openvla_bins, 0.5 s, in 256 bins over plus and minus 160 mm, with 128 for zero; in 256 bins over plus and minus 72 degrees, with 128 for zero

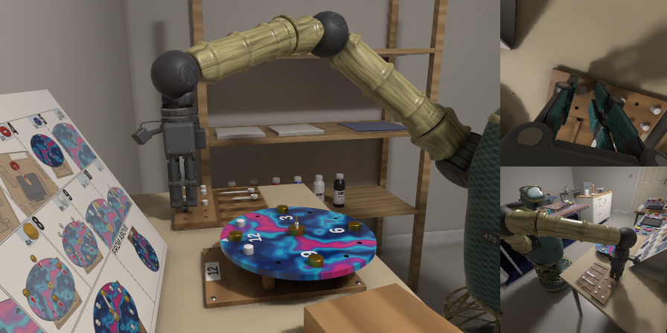R -131 56 732, 2 97 26, -15 -25 96, 28. Camera 284, -2 -97 -25

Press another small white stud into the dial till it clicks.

129 141 130 128 128 128 38
